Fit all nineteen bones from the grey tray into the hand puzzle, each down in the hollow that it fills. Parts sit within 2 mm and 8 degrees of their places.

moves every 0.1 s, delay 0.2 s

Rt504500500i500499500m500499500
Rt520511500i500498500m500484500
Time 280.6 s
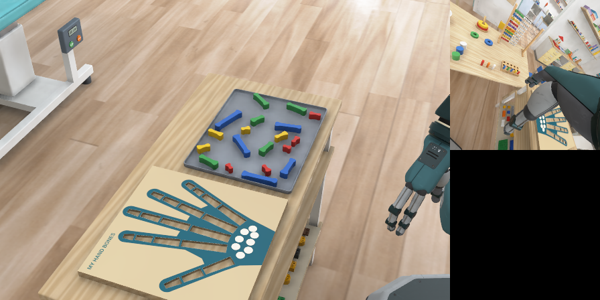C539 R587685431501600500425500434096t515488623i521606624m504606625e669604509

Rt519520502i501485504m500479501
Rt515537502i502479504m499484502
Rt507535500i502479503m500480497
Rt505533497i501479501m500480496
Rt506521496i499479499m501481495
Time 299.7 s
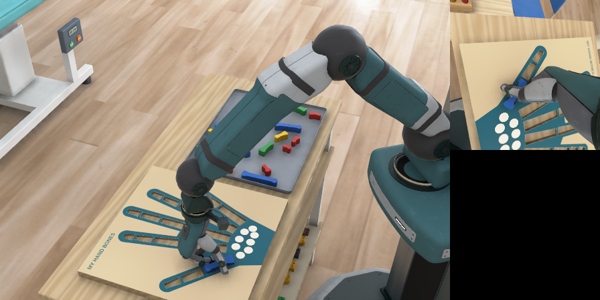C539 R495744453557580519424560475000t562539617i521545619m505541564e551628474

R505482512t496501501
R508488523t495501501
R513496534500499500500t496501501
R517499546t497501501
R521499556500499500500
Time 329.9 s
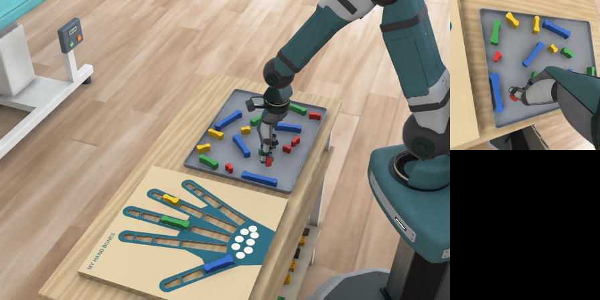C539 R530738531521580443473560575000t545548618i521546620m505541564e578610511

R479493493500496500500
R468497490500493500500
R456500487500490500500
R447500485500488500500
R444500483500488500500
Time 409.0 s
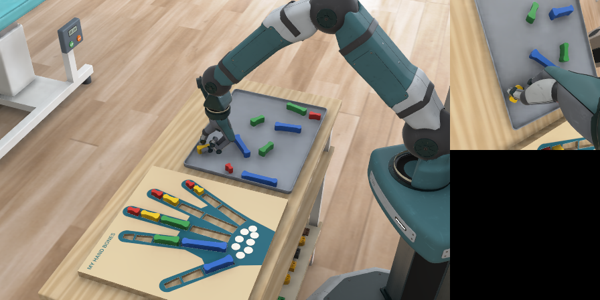C539 R485746546441580488578560516000t548544620i521545620m505541564e554628517

Rt498501500
hold
hold
R500499500
R500494500
R500488500
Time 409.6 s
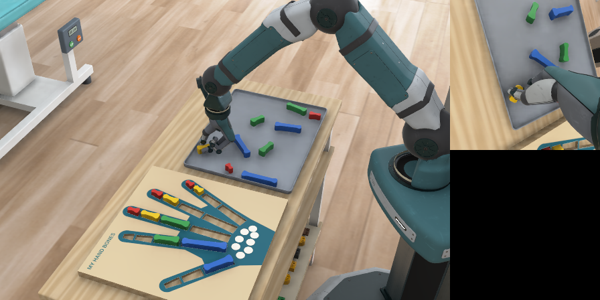C539 R485746546441580488578560516000t547544620i521545620m505541564e554628517

R500482500
R500480500
R500487500
hold
hold
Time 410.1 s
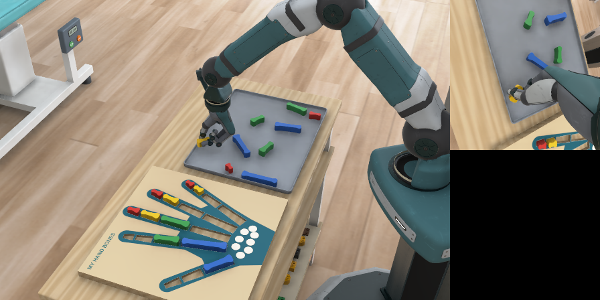C539 R485739546441580488578560516000t547544620i521546620m505541564e557625515

hold
hold
R499494497500497500500
R498490493500493500500
R496492487500487500500
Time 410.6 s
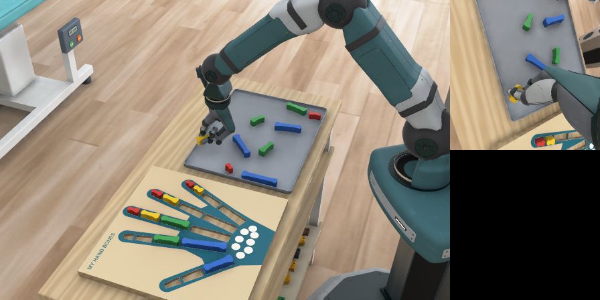C539 R485738546441580487578560517000t547544620i521546620m505541564e557624515

R494498481500481500500
R492500475500474500500
R490500470500468500500
R488499468500465500500
R486500468500465500500
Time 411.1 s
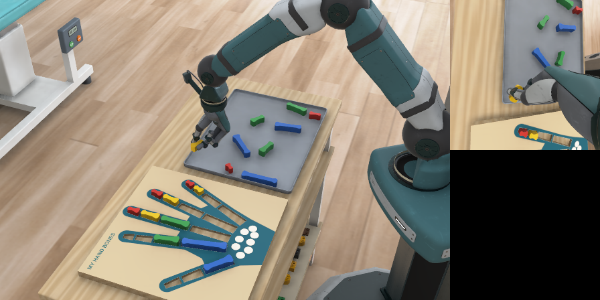C539 R482736535449580468567560543000t547544620i521546620m505541564e558623512

R486500468500465500500
R486500469500465500500
R484500469500466500500
R483500468500465500500
R483500468500465501500
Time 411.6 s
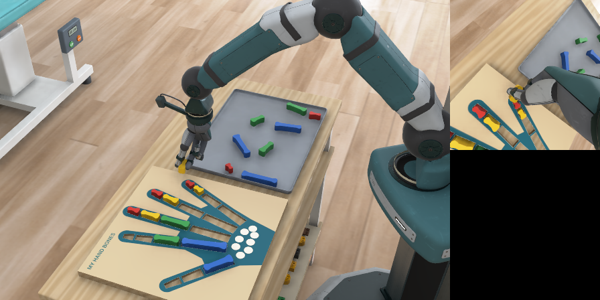C539 R476735516481580443526560576000t547544620i521546620m505541564e553625506

R482500468500465501500
R481500467500465500500
R481500467500466500500
R480501466500466500500
R479502466500465500500
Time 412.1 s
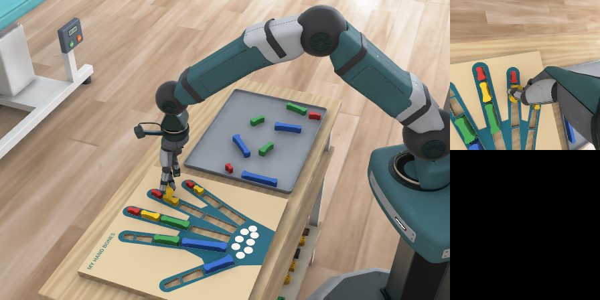C539 R468736498520580443474560575000t547544620i521546620m505541564e546631500

R479503465500465501500
R480504465500467501500
R483504469500471500500
R486504476500477500500
R490503484500485501500
